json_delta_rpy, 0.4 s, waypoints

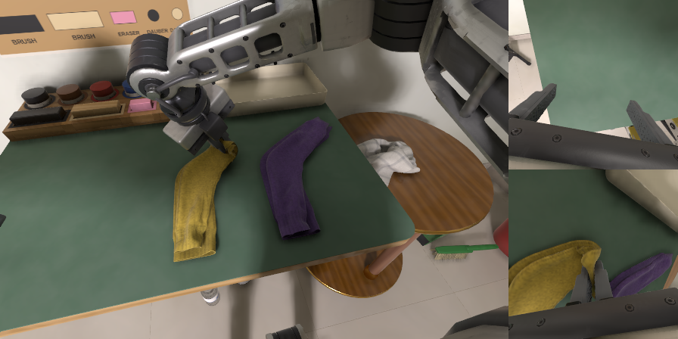R 486 -56 819, 24 -37 -90, 48 -76 44, 7. L 369 304 889, 23 -10 -97, -40 -91 0, 110. Base. Head -15 48. Camera 116 -20 1150, 65 -17 -74, -26 -97 0

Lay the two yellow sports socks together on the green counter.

{"right": {"position": {"x": -2.4, "y": 3.8, "z": -0.2}, "rotation": {"roll": -8.6, "pitch": -5.4, "yaw": 0.4}, "grip": 0.04}, "head": {"pan": -0.1, "tilt": 0.0}}
